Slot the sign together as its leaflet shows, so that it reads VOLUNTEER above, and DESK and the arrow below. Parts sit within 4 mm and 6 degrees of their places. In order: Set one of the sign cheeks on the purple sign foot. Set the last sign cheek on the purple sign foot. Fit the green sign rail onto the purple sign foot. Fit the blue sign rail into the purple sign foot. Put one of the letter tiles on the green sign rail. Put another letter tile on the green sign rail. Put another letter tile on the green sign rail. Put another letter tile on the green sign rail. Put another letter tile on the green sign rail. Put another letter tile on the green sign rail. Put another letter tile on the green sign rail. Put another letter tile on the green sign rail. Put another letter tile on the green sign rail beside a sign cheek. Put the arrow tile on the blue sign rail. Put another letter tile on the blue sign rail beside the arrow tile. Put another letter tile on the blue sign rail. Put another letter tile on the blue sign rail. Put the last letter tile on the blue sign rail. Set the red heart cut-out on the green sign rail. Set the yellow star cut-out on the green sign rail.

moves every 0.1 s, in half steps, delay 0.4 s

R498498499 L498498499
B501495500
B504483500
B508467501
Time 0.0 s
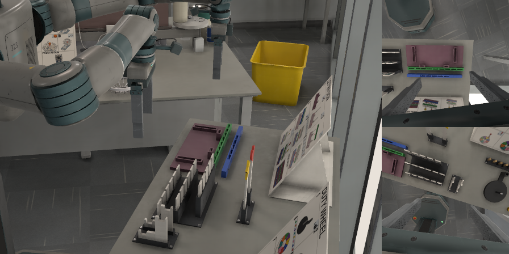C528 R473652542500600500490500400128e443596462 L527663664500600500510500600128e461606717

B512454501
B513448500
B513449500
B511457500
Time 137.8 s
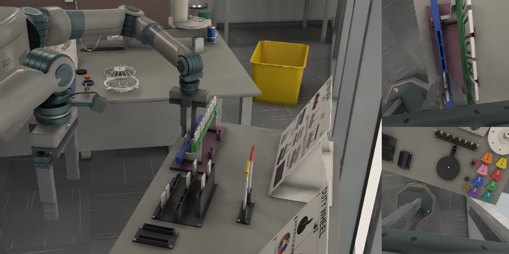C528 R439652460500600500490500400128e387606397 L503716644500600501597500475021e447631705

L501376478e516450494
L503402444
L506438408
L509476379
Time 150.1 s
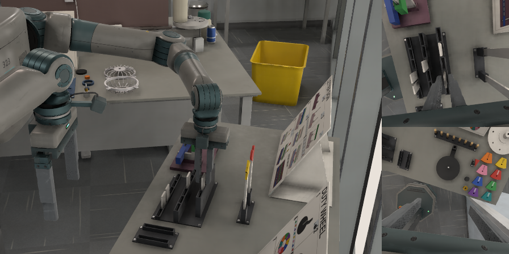C528 R439652460500600500490500400128e387606397 L513709562500600500597500474003e484635642

L498448504
L499416502
L499388508
L495374520e505426518
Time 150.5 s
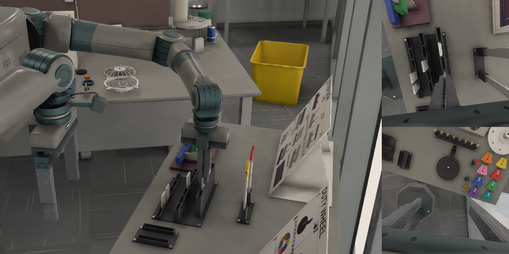C528 R439652460500600500490500400128e387606397 L513709562500600500597500474004e484635642

L494386548e498436539
L492418584e486450575
Re504498502 L491456617
L491484636
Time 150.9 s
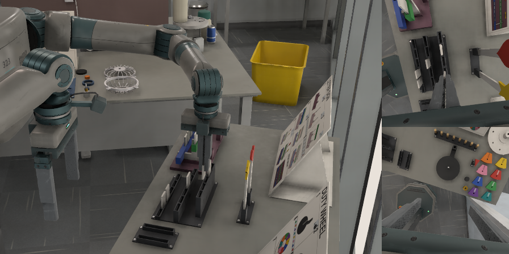C528 R439652460500600500490500400128e387606397 L513696562500600500597500474004e485629643

L489496645
L489504645
L489506645
L489506645
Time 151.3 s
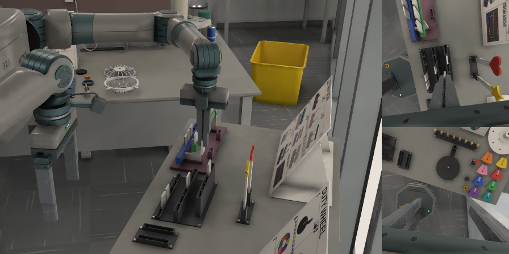C528 R439652460500600500490500400128e387606397 L513684575500600500597500474004e484620653

L490506647
L490508647
L490508647
L488508646
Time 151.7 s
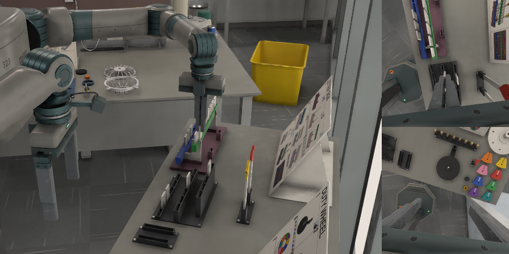C528 R439652460500600500490500400128e386606397 L511684598500600500597500474004e475620672

L489506645e418496588
L489506645e420490580
L489508645
L489510645
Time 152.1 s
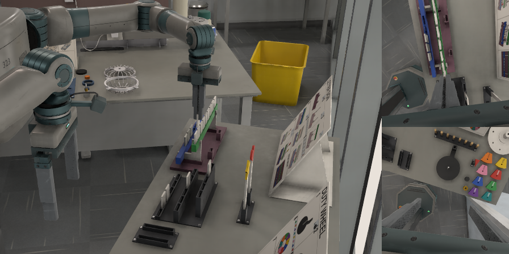C528 R439652460500600500490500400128e386606397 L510685621500600500597500474004e464621689

L489524631
L491550608
L494578576
L496598542
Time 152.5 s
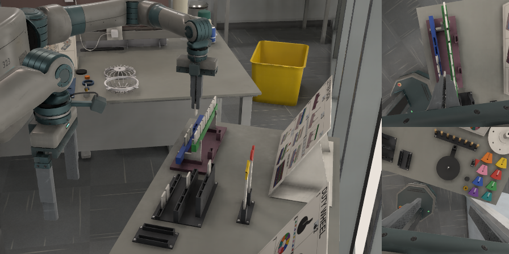C528 R439652460500600500490500400128e387606397 L508687643500600500597500474004e451620703

L497598521
L498584505
L497558501
hold
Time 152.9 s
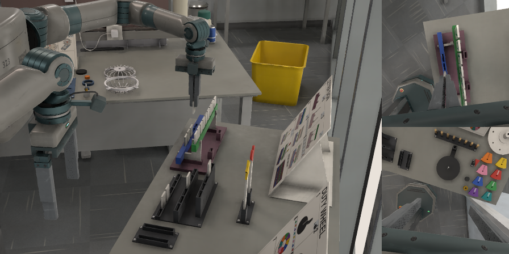C528 R439652461500600500490500400128e387606397 L507695660499600500597500474004e440622711

hold
hold
hold
hold
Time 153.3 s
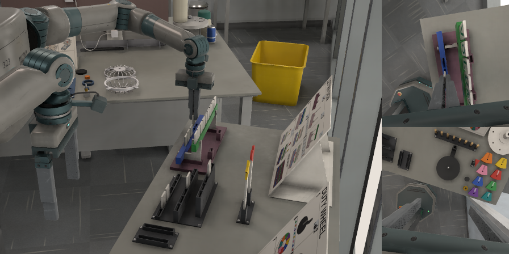C528 R439652461500600500490500400128e387606397 L507708661499600500597501474004e439627711

hold
L498498499
L499498497
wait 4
L497508501
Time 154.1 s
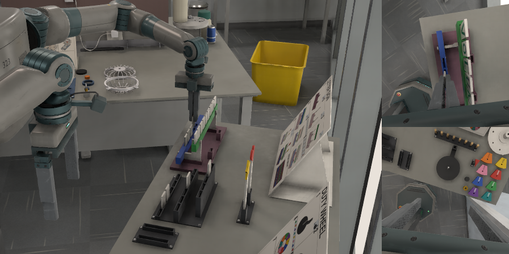C528 R439652461500600500490500400128e387606397 L507709661500600500597500474004e439628711

L497516501501502498500e507502494
L497522501e507502494
L497522501
L497520501
L498520499
